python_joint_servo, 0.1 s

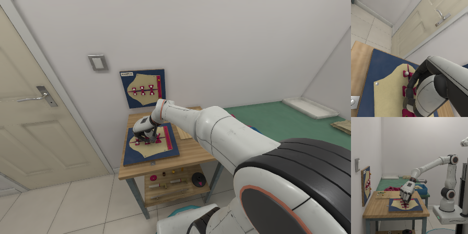R joints -13 -9 122 22 45 -82, 516 185 32, 15 -9 -98, 52 86 0, 0, tips 24 56 154, 27 74 155, 9 62 102, -14 58 91, -30 56 82. Torso joints 271. Base. Head -14 37. Camera 25 136 553, 78 -19 -60, -24 -97 0
arm.servo_j([-0.220, -0.160, 2.132, 0.379, 0.778, -1.437])
arm.gripper.move(0.000)
arm.move_thumb(0.024, 0.056, 0.154)
arm.move_index(0.027, 0.074, 0.155)
arm.move_middle(0.009, 0.062, 0.102)
arm.move_ring(-0.014, 0.058, 0.091)
arm.move_little(-0.030, 0.056, 0.082)
torso.move(0.271)
base.move(0.000, 0.000, 0.000)
head.move(-0.238, 0.638)

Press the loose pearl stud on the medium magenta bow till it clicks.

arm.servo_j([-0.221, -0.151, 2.149, 0.398, 0.756, -1.449])
arm.move_thumb(0.025, 0.060, 0.153)
arm.move_index(0.027, 0.073, 0.155)
arm.move_middle(0.009, 0.062, 0.099)
arm.move_ring(-0.014, 0.058, 0.088)
arm.move_little(-0.030, 0.057, 0.080)
